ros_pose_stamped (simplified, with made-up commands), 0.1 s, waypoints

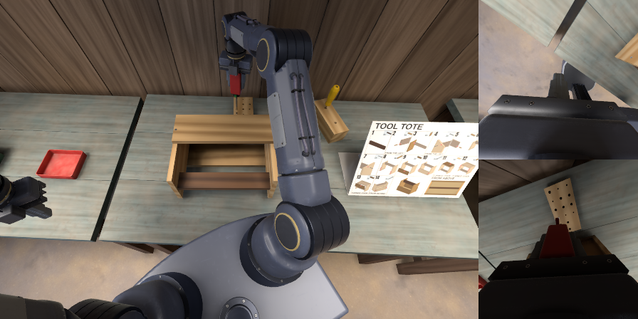R 644 -334 208, 1 -1 -100, -66 -75 0, 42. L 388 321 282, 0 0 -100, 0 -100 0, 0. Base. Head -27 61. Camera 32 -31 827, 43 -22 -87, -46 -89 0
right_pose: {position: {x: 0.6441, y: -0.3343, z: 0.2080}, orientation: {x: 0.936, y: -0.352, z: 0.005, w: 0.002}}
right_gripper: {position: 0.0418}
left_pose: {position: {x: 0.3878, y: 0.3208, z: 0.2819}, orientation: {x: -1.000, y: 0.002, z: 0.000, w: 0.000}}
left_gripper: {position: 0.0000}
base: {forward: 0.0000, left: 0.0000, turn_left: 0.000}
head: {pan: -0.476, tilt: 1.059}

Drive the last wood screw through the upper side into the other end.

right_pose: {position: {x: 0.6434, y: -0.3333, z: 0.2017}, orientation: {x: 0.936, y: -0.352, z: 0.005, w: 0.003}}
right_gripper: {position: 0.0318}
left_pose: {position: {x: 0.3878, y: 0.3211, z: 0.2818}, orientation: {x: -1.000, y: 0.002, z: 0.000, w: 0.001}}
base: {forward: 0.0004, left: -0.0011, turn_left: 0.001}
head: {pan: -0.474, tilt: 1.058}
